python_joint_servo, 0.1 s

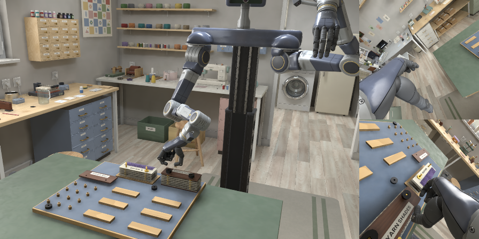R joints 19 31 -61 78 -7 -109 111, 480 -180 909, 2 1 -100, 21 -98 0, 14, tips 17 27 106, 17 67 108, 6 43 74, -10 41 66, -21 39 59. L joints 60 100 -33 91 80 -115 26, 443 324 1412, 0 0 -100, -100 0 0, 96, tips 15 12 123, 21 -106 124, 4 -106 125, -13 -107 122, -28 -104 102. Torso joints 717. Base. Camera 1597 274 1482, -90 -34 -29, -36 93 3
right.servo_j([0.330, 0.544, -1.069, 1.360, -0.130, -1.896, 1.946])
right.gripper.move(0.014)
right.move_thumb(0.017, 0.027, 0.106)
right.move_index(0.017, 0.067, 0.108)
right.move_middle(0.006, 0.043, 0.074)
right.move_ring(-0.010, 0.041, 0.066)
right.move_little(-0.021, 0.039, 0.059)
left.servo_j([1.053, 1.738, -0.569, 1.584, 1.399, -2.010, 0.458])
left.gripper.move(0.096)
left.move_thumb(0.015, 0.012, 0.123)
left.move_index(0.021, -0.106, 0.124)
left.move_middle(0.004, -0.106, 0.125)
left.move_ring(-0.013, -0.107, 0.122)
left.move_little(-0.028, -0.104, 0.102)
torso.move(0.717)
base.move(0.000, 0.000, 0.000)

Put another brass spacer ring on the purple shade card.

right.servo_j([0.153, 0.559, -1.036, 1.295, -0.072, -1.975, 2.120])
right.move_index(0.017, 0.068, 0.108)
right.move_middle(0.006, 0.044, 0.074)
right.move_little(-0.022, 0.039, 0.059)
